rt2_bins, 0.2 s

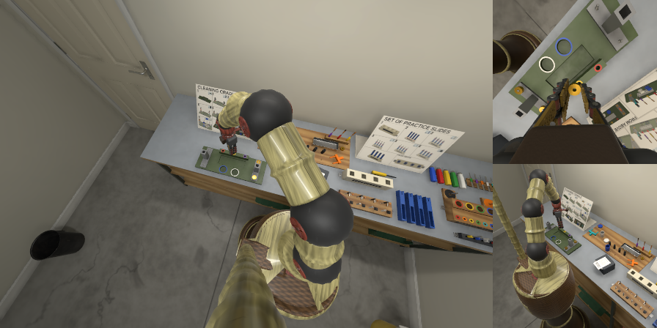R 445 442 141, 0 -1 -100, 62 79 -1, 25. Base. Camera 33 217 1015, 37 12 -92, 31 -95 0

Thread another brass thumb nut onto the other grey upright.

0 107 161 131 126 129 192 222 128 128 128
